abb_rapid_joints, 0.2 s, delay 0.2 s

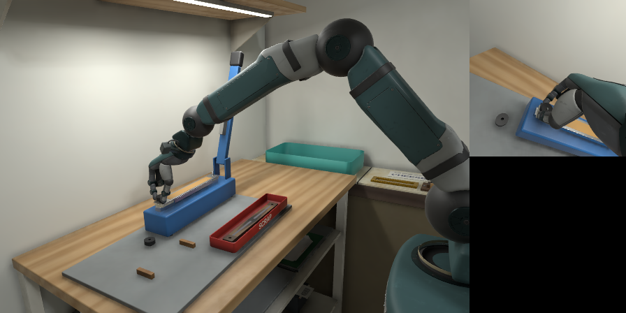R joints -3 32 89 22 17, 716 59 110, 3 18 -98, 98 -19 0, 8, tips 14 31 123, 17 63 125, 6 45 62. Torso joints 486. Base. Camera 100 649 435, 52 -81 -26, -85 -53 -4
MoveAbsJ [-2.9,31.7,88.6,21.6,17.5], vmax, fine, tool0;
g_MoveTo 7.7;
Set_thumb [14.5,31.4,123.1];
Set_index [16.9,63.0,124.7];
Set_middle [6.5,45.3,62.5];
Set_torso [486.2];
Set_base [0.0,0.0,0.0];

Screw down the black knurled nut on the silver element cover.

MoveAbsJ [-2.5,31.3,88.7,21.8,17.5], vmax, fine, tool0;
g_MoveTo 16.5;
Set_thumb [14.4,22.6,123.6];
Set_index [17.4,71.6,125.3];
Set_middle [6.5,44.8,64.9];
Set_base [-0.1,0.0,-0.1];
